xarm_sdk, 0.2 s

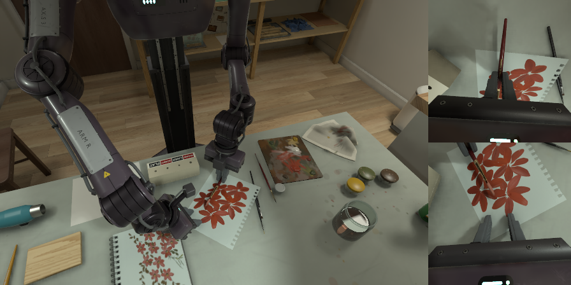R 514 -42 16, -20 50 -84, 93 38 0, 30. L 413 75 30, 10 -9 -99, 70 72 0, 8. Base. Camera 808 -69 658, -64 19 -74, 28 96 1
right.set_servo_cartesian([514.0, -42.1, 16.3, 179.9, -32.4, 112.2])
right.set_gripper_position(228)
left.set_servo_cartesian([413.2, 74.9, 29.7, 179.7, 8.0, 135.9])
left.set_gripper_position(58)
base.move(0.0, 0.0, 0.0)

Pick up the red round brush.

right.set_servo_cartesian([512.8, -43.3, 11.5, 180.0, -32.0, 112.1])
right.set_gripper_position(233)
left.set_servo_cartesian([414.2, 85.8, 50.2, 178.5, 7.2, 130.7])
left.set_gripper_position(64)
